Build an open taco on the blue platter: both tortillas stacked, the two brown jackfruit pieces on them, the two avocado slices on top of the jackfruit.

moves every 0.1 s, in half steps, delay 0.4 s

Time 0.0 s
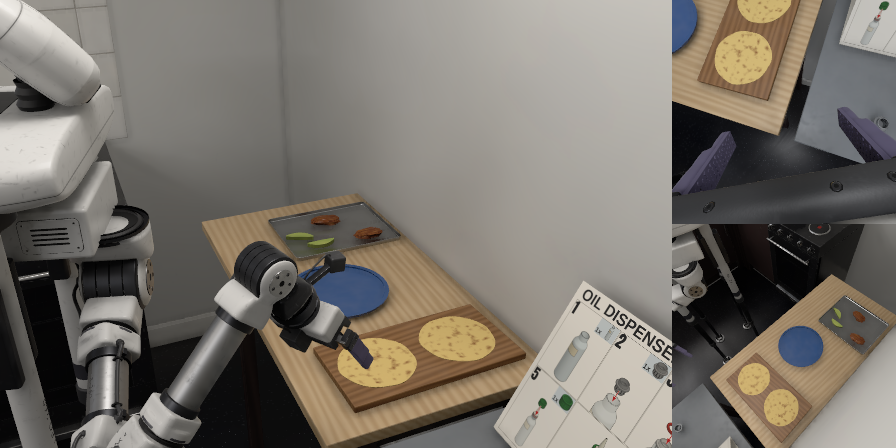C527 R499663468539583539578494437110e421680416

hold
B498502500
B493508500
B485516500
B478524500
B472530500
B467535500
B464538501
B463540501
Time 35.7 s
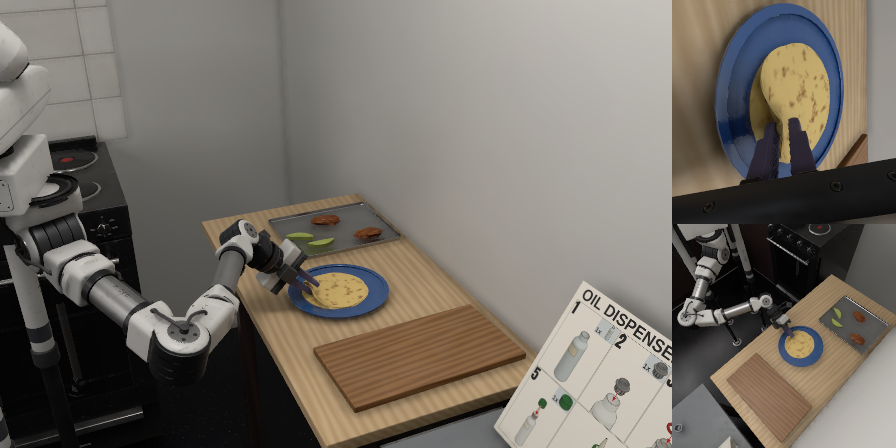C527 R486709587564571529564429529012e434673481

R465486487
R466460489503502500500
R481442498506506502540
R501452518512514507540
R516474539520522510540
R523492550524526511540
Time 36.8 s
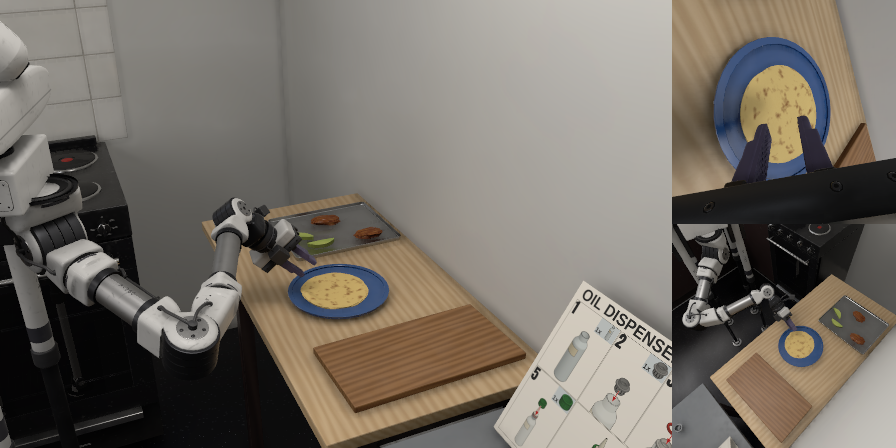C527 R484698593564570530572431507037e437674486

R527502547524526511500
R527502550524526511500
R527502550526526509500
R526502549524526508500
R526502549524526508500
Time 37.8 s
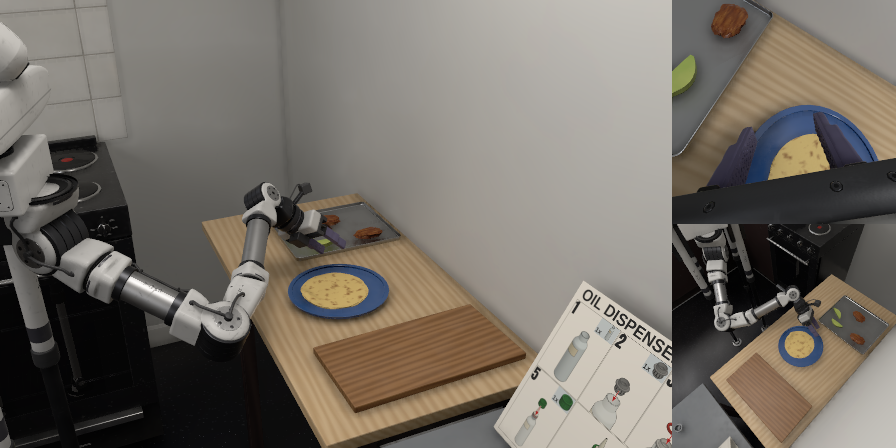C527 R498699620567568530570456444062e445687516

R528504553526526509500e518468543
R527504557524526508500e521456546
R529508569523526510500e523444557
R530512580523524510500e516450569
R528516590520518507500e508456583
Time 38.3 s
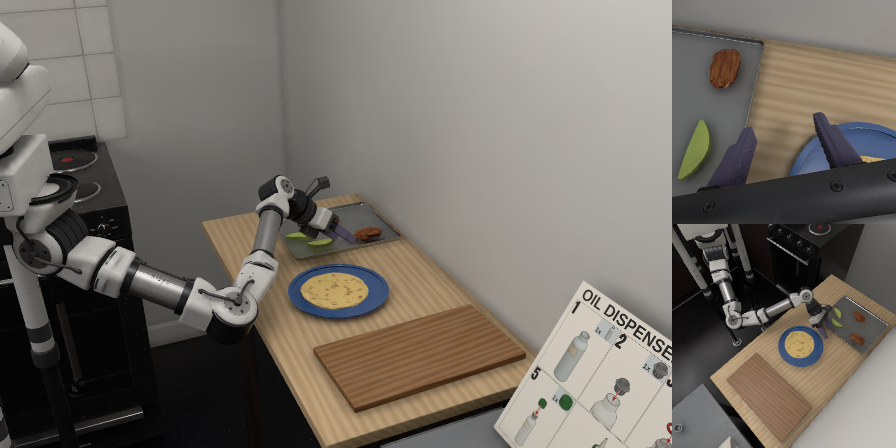C527 R506700633568568529557477421062e447688530

R524518592515514504500e500460587
R517516575
R509512552
R504506525
R500502510
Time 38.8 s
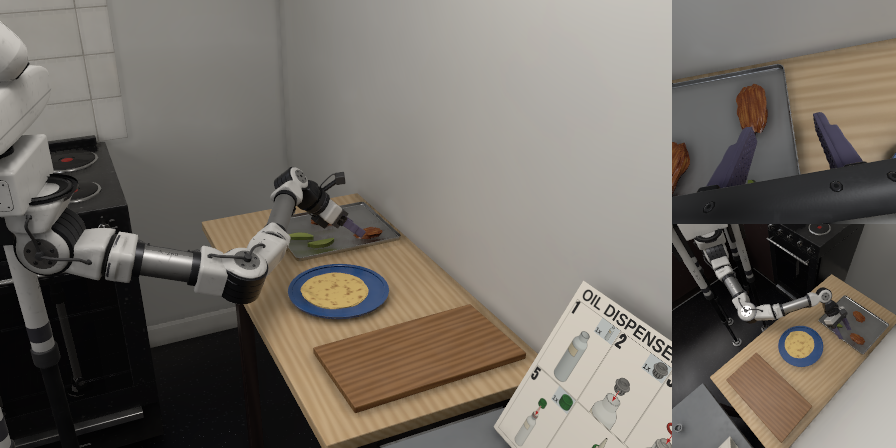C527 R513703653568567528540498408062e451676547

hold
hold
R512508507
R525516516500498500500
R533522522500496500500
R533524522500496500500
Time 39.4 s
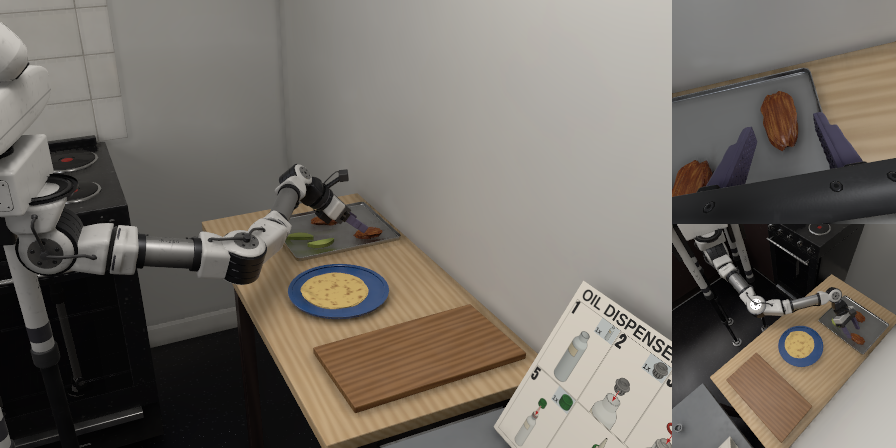C527 R515705662569567528538500407062e450672559

R524526515
R511526508
R503520502
R502512501
R500506500
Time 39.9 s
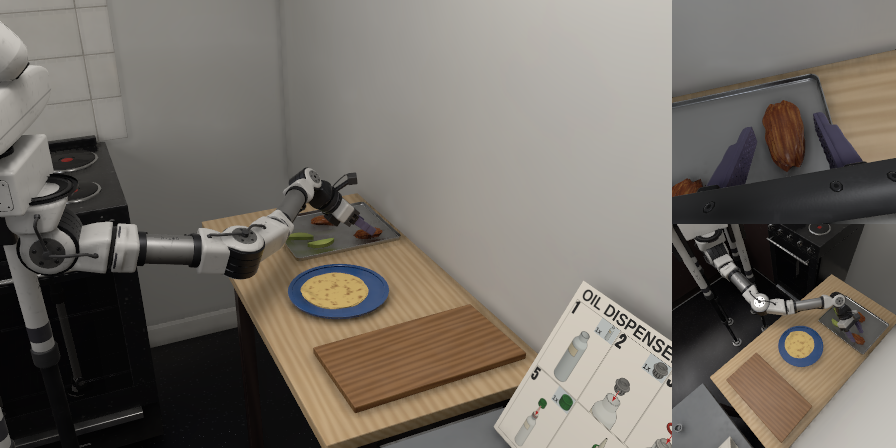C527 R521709666568567529540500408062e448672565

hold
hold
R501502498500500500473
hold
hold
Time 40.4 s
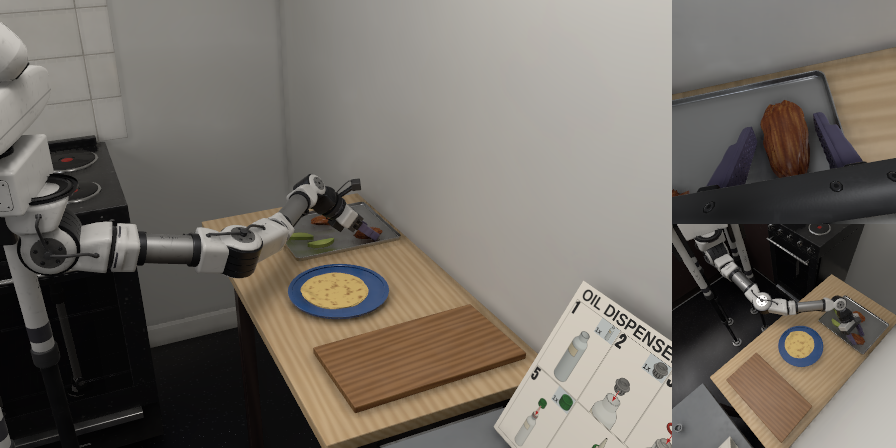C527 R523713668568567530540500408062e447673567

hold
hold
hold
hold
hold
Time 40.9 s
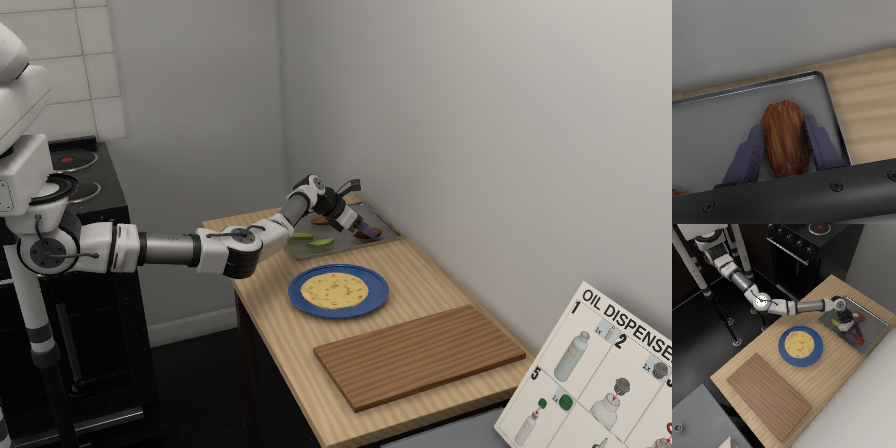C527 R523713667568566530540500408039e447673567

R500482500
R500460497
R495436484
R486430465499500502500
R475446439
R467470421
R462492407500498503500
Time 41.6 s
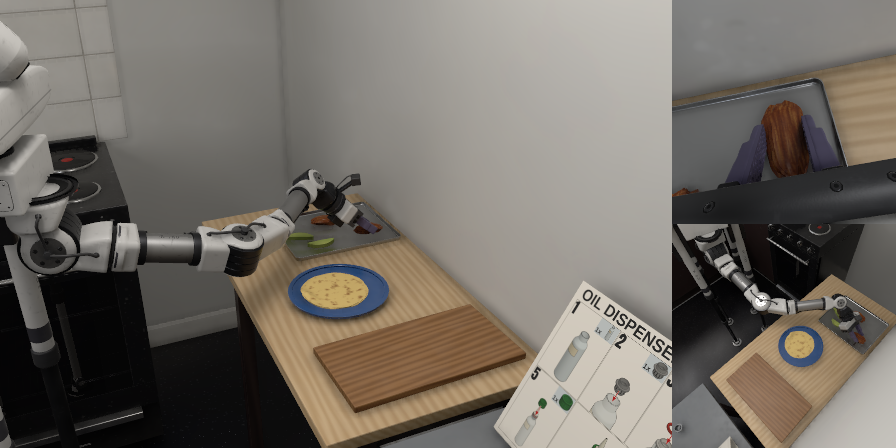C527 R523708667568566530540500408040e448672566

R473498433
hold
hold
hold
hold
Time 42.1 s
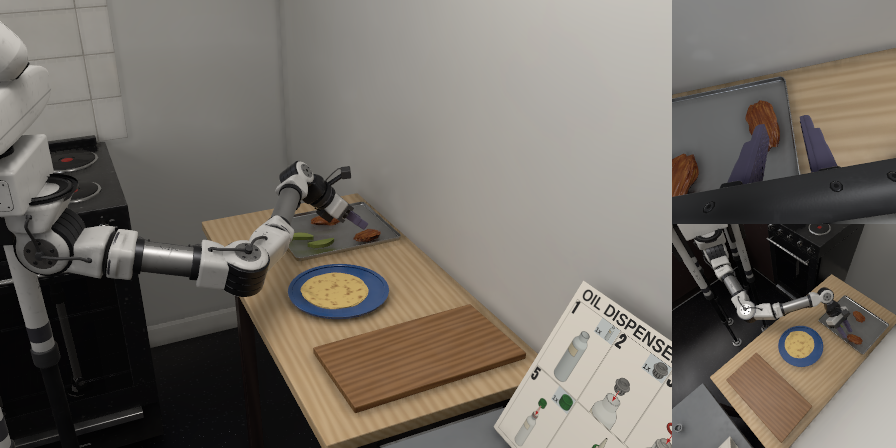C527 R515698649568567530541500409035e453672547

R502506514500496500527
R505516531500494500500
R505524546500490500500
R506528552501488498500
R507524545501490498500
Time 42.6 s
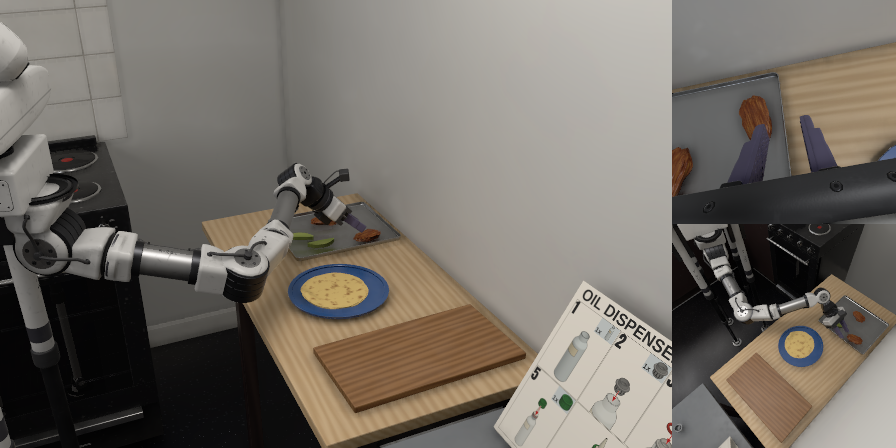C527 R515698647567568531541500409035e453673543

R505516534500494497500
R501506518
R501502506500498500500
hold
hold
